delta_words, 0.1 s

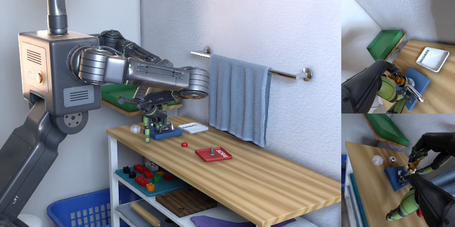R -71 648 1947, 3 100 9, 36 -10 93, 93, tips 15 -7 124, 24 101 125, 6 101 126, -10 40 66, -22 39 60. L -32 576 2038, 0 100 1, 17 1 -99, 39, tips 15 -20 124, 23 -74 126, 6 -73 126, -10 -41 66, -21 -39 60. Base. Camera 681, 0 28 96, 100 0 0

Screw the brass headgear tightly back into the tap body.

R left 1 down 12 near 6 tipnear 3 tipleft 1 close 15t500500500i500500500m499488501r500500499l500500500 L right 0 close 10t500495501i500506500m501505500r500500500l500500500 B500500500
